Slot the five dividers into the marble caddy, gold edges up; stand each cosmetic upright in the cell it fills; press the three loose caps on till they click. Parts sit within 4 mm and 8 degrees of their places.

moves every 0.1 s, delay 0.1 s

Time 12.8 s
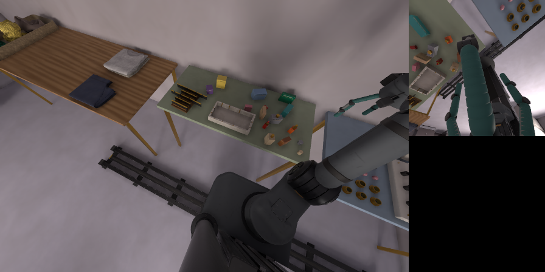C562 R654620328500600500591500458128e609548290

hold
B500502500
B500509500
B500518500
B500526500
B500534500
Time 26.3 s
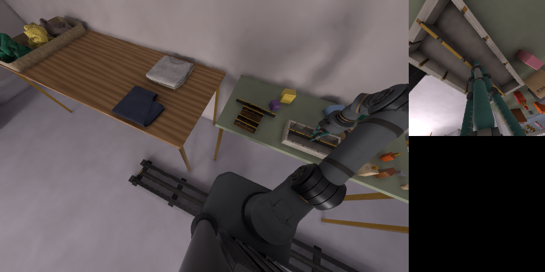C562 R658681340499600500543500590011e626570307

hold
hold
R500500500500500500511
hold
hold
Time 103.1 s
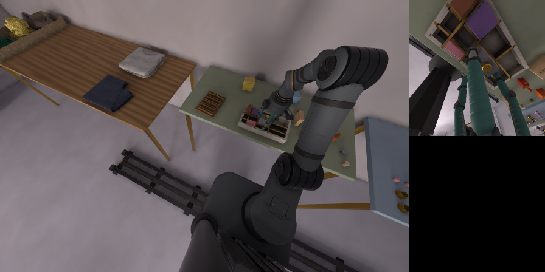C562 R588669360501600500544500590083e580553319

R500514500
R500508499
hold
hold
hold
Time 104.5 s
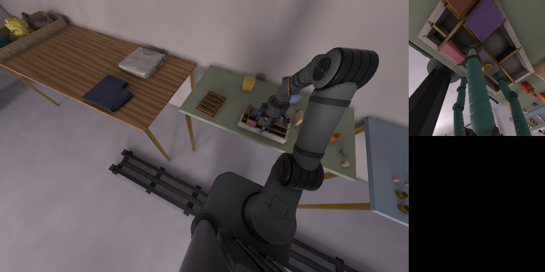C562 R588675360501600500543499590091e581556322

hold
hold
R500489500
R500477500500501500470
R504469501500504500500
R511467502501510499500
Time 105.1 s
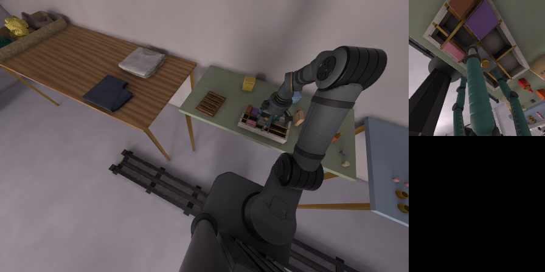C563 R588670360501600500544499590091e580553319

R523473505503520498500
R533482507504529498500
R537489508505533498500
R537494508506533498500
R537497508507533498500
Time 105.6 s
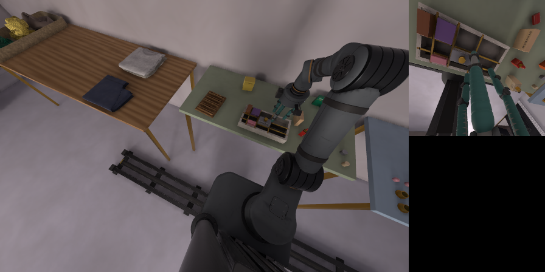C562 R603657363506600506580492559062e584549313

R536498508507532499500
R536500508507532499500
R537500509508533500500
R536501508509532500500
R537501508509532500500
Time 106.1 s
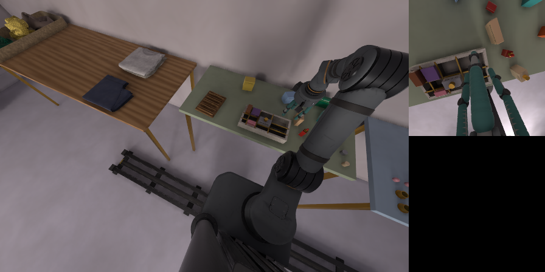C562 R623657368512598514599487500062e591551313

R537501508510532501500
R536501508510531502500
R536501508511532502500
R536501509511532502500
R536501509512531503500
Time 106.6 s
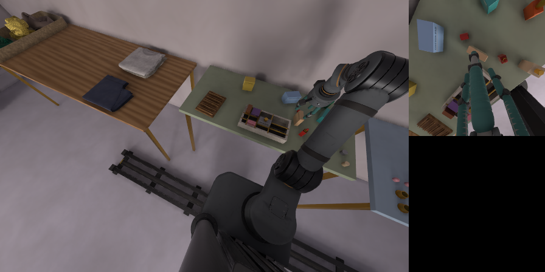C562 R643657372520596521581497441062e599555315

R536501509512530504500
R537501508513531504500
R537501508513530504500
R536501508513530505500
R536502508513530506500
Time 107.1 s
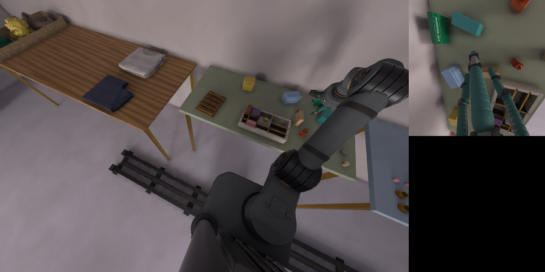C562 R663658377526592529534519408062e608562316

R536502508514529506500
R536503508515529506500
R536505509515529507500
R536507509516529507500
R536511509516528507500
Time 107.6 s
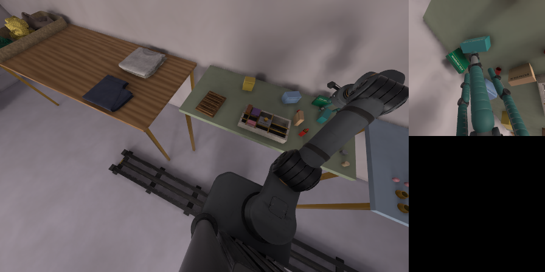C562 R681660381532588535482542411062e617572318

R533514508515526507500
R525518506512519506500
R515519504508511503500
R507513503504505501500
hold
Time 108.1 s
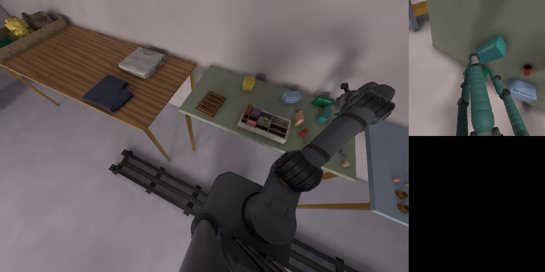C562 R696669384537584541444555438062e626587319

hold
hold
R499503499
R498506499500501500500
R499509499
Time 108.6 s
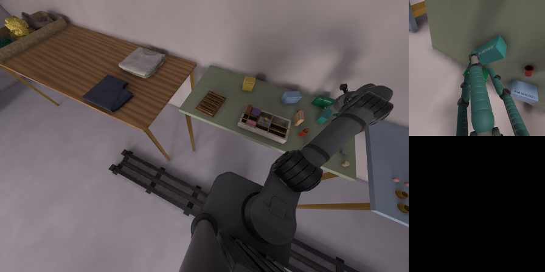C562 R696670384537583541444556439062e626588319

R499510500
R500511500
R500510500
R500507500
R500504500500500499477
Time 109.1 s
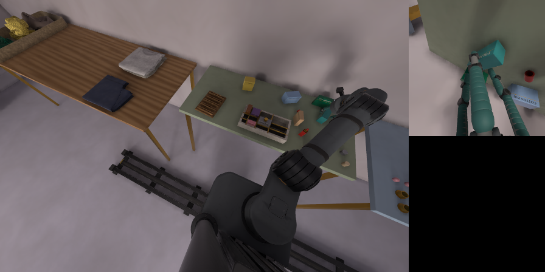C562 R696675384538583541443555439062e626590320

R500502500
hold
hold
hold
R500500500
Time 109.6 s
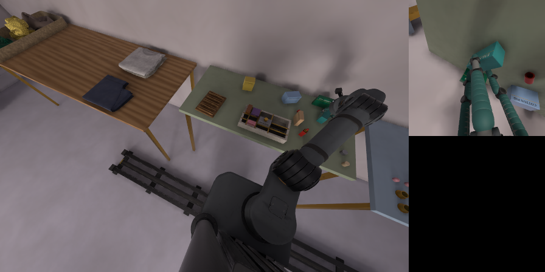C562 R696676384538583541444556439044e626591320

hold
hold
R500500500500500500504
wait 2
R500489500
R498476499499499501500
R492463497498496501500
R485456495496491501500
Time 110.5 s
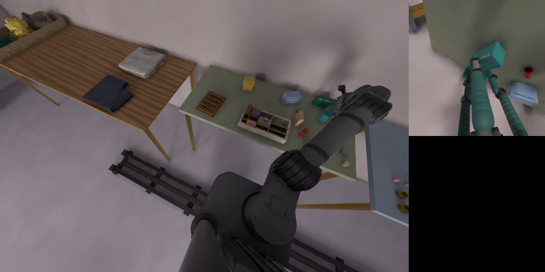C563 R695669384537583541444555438044e625588319

R472458491493484502500
R460465488491477503500
R452476486491471503500
R447486484491467504500
R446494483493466505500
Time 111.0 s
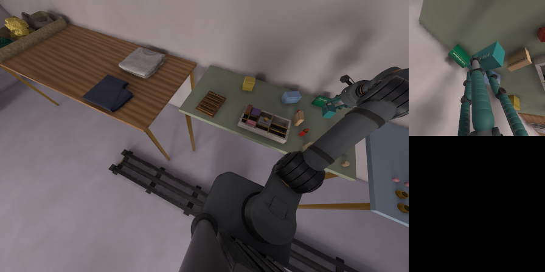C562 R677651378520589541473545415044e619569313

R445498483494466505500
R444501483496465505500
R444502483498465506500
R444502483500465506500
R445502483501465506500e501494491
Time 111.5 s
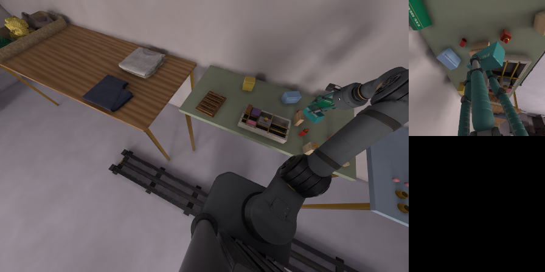C562 R647650369488592537527539412044e616559306

R444503482503465506500
R445503482506466507500
R446505483508467508500
R450508484507470507500
R461511487506477506500
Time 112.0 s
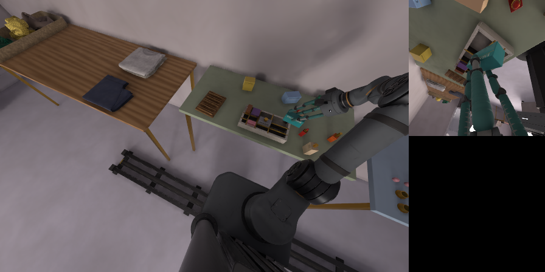C562 R618652360458586529569551448044e615556302

R475512492505485505500
R487508496503492503500
hold
hold
hold
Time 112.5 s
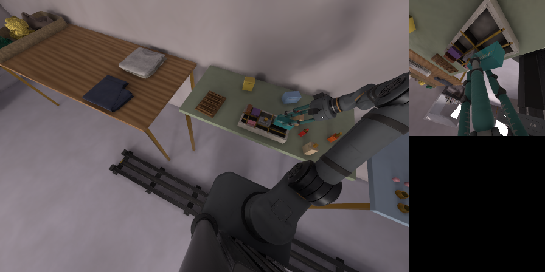C562 R609655357449582525574557465044e616558304

hold
R500503499
R500507499499501500500
R500512500
R500516501
R500517500
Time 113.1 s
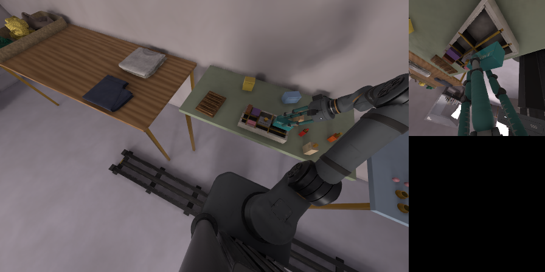C562 R609658357449582525574557464044e616559305

R500515500
R500513500
R500511500
R500512500
R500514500
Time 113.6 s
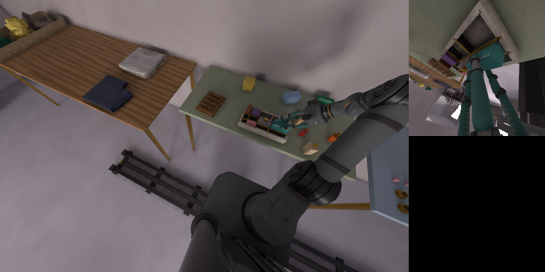C562 R609666357449582525574557464044e619563308

R500515500
R500513500
R500508499
hold
hold
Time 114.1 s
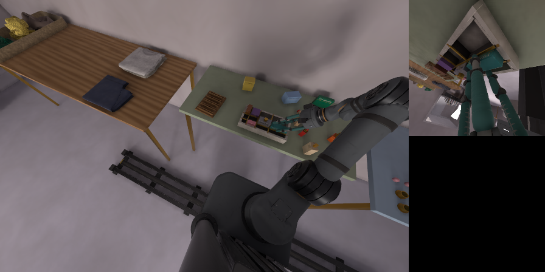C562 R609673357449582525574557464044e621567310

hold
R501500501500500500510
R501500500500500500509
R500500500
hold
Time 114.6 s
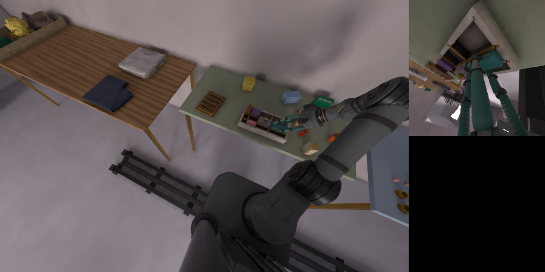C562 R609673357449582525574557464048e621567310

hold
hold
R500490500
R501480502500501500540
R508476513501506499540
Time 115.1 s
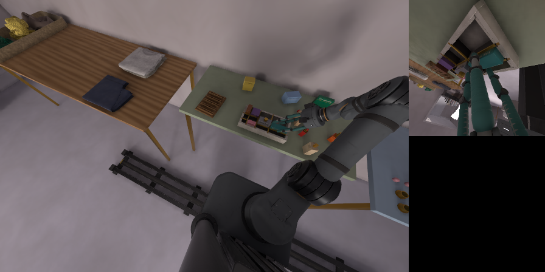C563 R609670357449582525574557464053e620566309

R515478527501512499540
R522485539501516499540
R525492545501519499540
R527495547503520500540
R528497547504520500540
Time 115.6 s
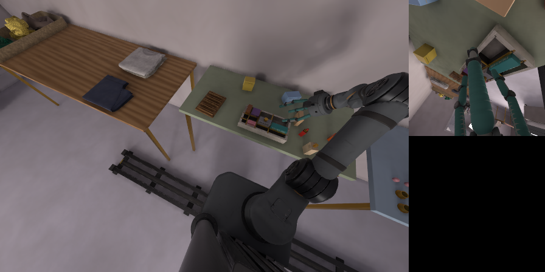C562 R617662372458583537565556448081e618564310

R528498547504521501538
R528499547504521501500
R528499547505521501500
R528499547506520502500
R529500547507520502500
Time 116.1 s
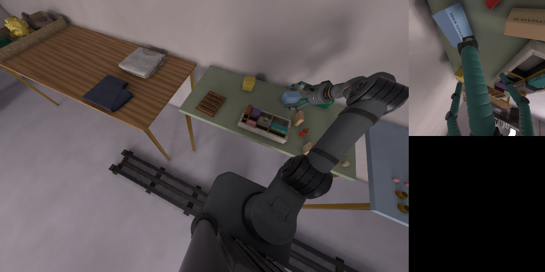C562 R634661400474579556537562431128e619573318

R528501548507520502500
R527503546507519503500
R526505543508518503500
R521509532507514502500
R513511521505509501500
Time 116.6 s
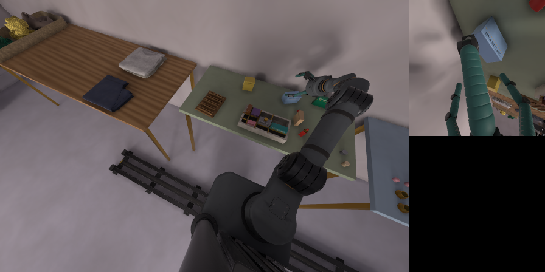C562 R648662423491571570509571430128e619590327

R507507511
hold
hold
hold
R500504500
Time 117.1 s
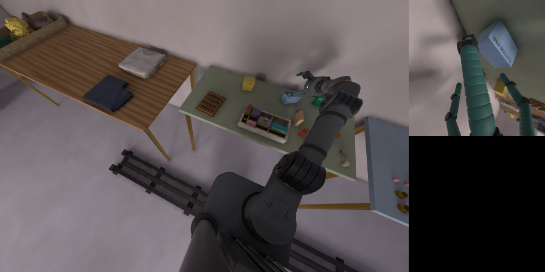C562 R650665427494568573505573432128e619597330

R500507499
R501512499
R501515500
R500511500
R500505500500500500477
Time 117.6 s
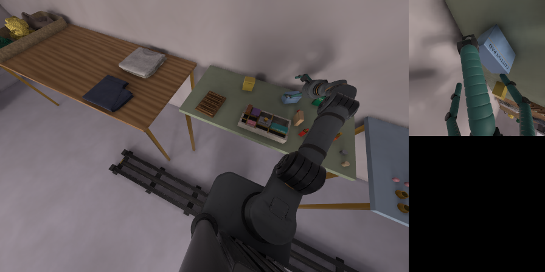C562 R650670427494568573505573432128e619600330

R500501500
R500501500
hold
hold
R500500500
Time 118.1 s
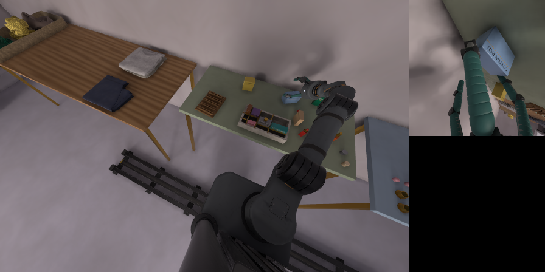C562 R650671427494568573505573432111e620601330

hold
hold
R500500500500500500504
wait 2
R499490499
R498479497500501500500
R493471488499503500500
R488469479499506500500
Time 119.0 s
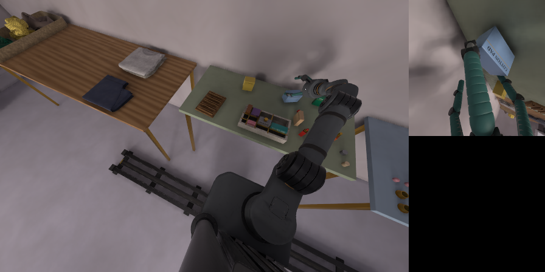C563 R650667427495568573504573432111e619596329

R483469471499508500500e473440487
R478472464498509500500
R474476460498510500500
R474480457498511501500
R475483456498511501500
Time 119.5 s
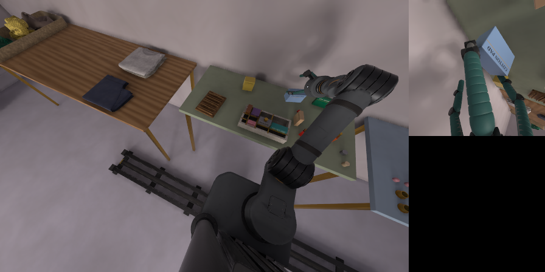C563 R641651410507568573494573432111e604565321

R474485456498511500500
R473488455499512500500
R473492455499512500500
R475502458499512500500
R477513461500511501500
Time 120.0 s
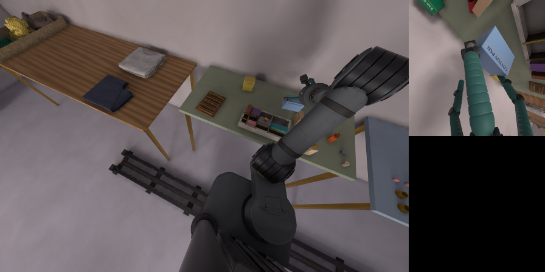C562 R627642386523568569479573435111e581548308

R484521472500508500500
R492525486499504500500
R498519495499502500500
R501508499
hold
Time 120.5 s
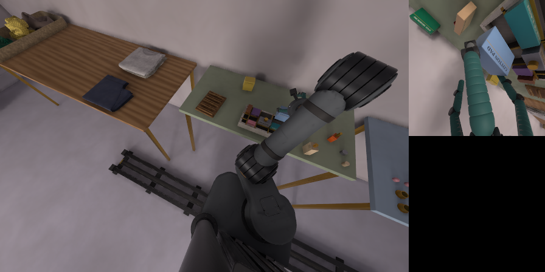C563 R620652374531568566471573438111e573550306

R499499500
hold
hold
hold
R500503499
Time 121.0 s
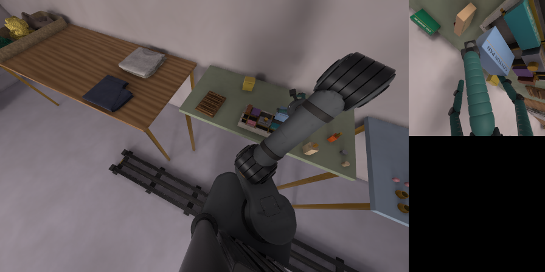C562 R620652374531568566471573438111e573551306

R501507499
R501512499
R500515500
R499516500
R500515500
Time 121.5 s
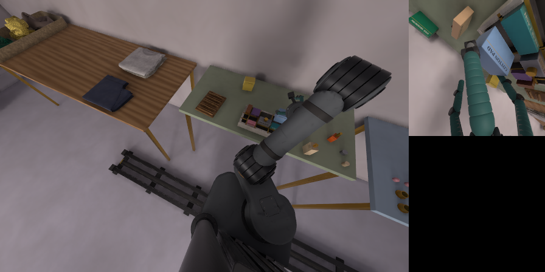C562 R620657373531568566471573439111e576554308

R501512500
R500511500
R499512500
R499514500
R500514500
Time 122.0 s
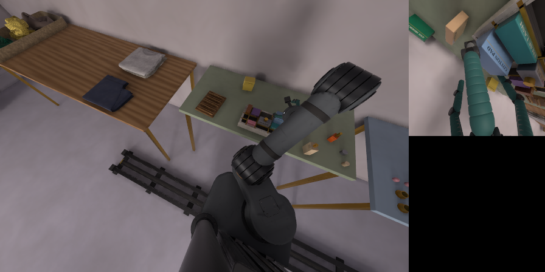C562 R620663374531568566471573439111e579559311

R500514499
R500508499
R500502500
hold
hold
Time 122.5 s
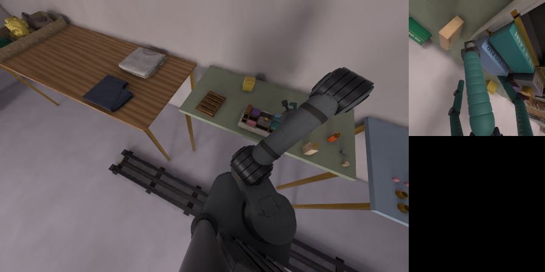C562 R620669374531568566471573439111e581563313

hold
R500501500500500500510
R500501500500500500508
hold
hold
hold
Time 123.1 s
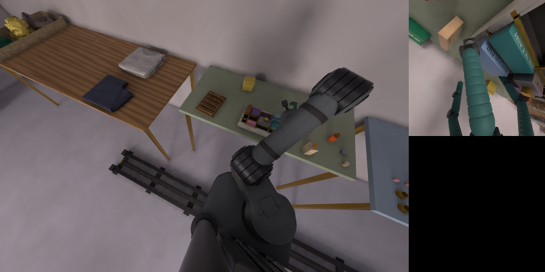C562 R620669373531568566471573439119e581563313

hold
R500489500
R500478499499499499460
R502472497495493495460
R506472495490487491460
R510479493485482488460
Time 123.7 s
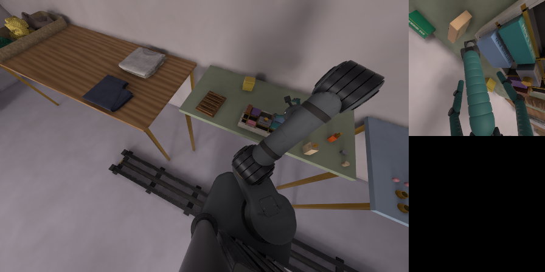C562 R621660373530570565479571433109e578557310

R512488491483478485460
R512495490483476485460
R512498490483474486460
R512500490483474487467
R511502490484474489500
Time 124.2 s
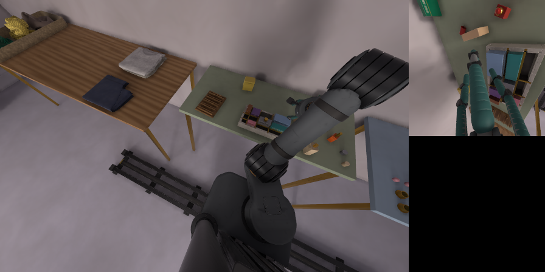C562 R627655368525581553530545416064e579549306

R509502491486477491500
R509502492488479492500
R508502493490479493500
R508502492488476493500
R509503491486473493500
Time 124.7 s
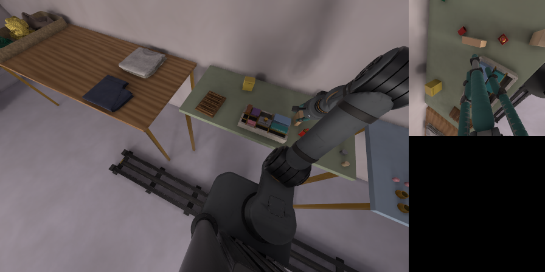C562 R632656363519589541569518430045e589546304

R511504489486471493500
R512505488486470493500
R512504489487470494500
R511505490487470495500
R511505490487469496500
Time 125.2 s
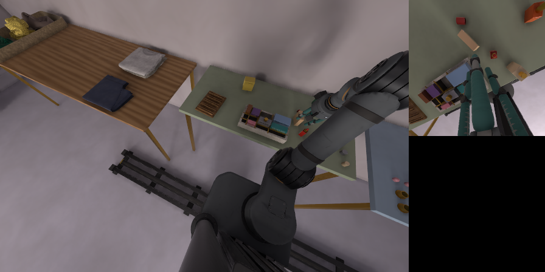C562 R638658357512596526597495476045e596549306

R511505490488469498500
R511506490489469499500
R511507489489468500500
R511508490490468501500
R511509491491470502500
